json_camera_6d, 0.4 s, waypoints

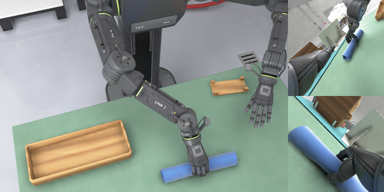R 203 256 1252, 5 64 77, 37 70 -61, 38, tips 14 13 105, 18 64 105, 3 63 105, -11 62 103, -24 60 92. L 406 62 1277, -9 77 64, 30 -59 75, 25, tips 47 -87 62, 22 -120 82, 4 -129 86, -15 -122 82, -33 -104 71. Base. Camera 1207, 0 -55 -83
{"right": {"position": [0.203, 0.256, 1.252], "rotation": [0.926, -0.314, 0.207, 0.374, 0.701, -0.607], "gripper": 0.038, "thumb": [0.014, 0.013, 0.105], "index": [0.018, 0.064, 0.105], "middle": [0.003, 0.063, 0.105], "ring": [-0.011, 0.062, 0.103], "little": [-0.024, 0.060, 0.092]}, "left": {"position": [0.406, 0.062, 1.277], "rotation": [-0.950, -0.259, 0.172, 0.297, -0.588, 0.752], "gripper": 0.025, "thumb": [0.047, -0.087, 0.062], "index": [0.022, -0.120, 0.082], "middle": [0.004, -0.129, 0.086], "ring": [-0.015, -0.122, 0.082], "little": [-0.033, -0.104, 0.071]}, "base": [0.000, 0.000, 0.000]}

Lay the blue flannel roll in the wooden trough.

{"right": {"position": [0.199, 0.218, 1.214], "rotation": [0.927, -0.314, 0.207, 0.373, 0.701, -0.608], "gripper": 0.023, "thumb": [0.014, 0.038, 0.099], "index": [0.018, 0.050, 0.102], "middle": [0.003, 0.056, 0.103], "ring": [-0.010, 0.058, 0.101], "little": [-0.023, 0.058, 0.092]}, "left": {"position": [0.406, 0.062, 1.277], "rotation": [-0.950, -0.259, 0.172, 0.297, -0.588, 0.752], "gripper": 0.025, "thumb": [0.046, -0.088, 0.062], "index": [0.022, -0.120, 0.082], "middle": [0.004, -0.129, 0.086], "ring": [-0.015, -0.122, 0.082], "little": [-0.033, -0.104, 0.071]}, "base": [0.000, 0.000, 0.000]}
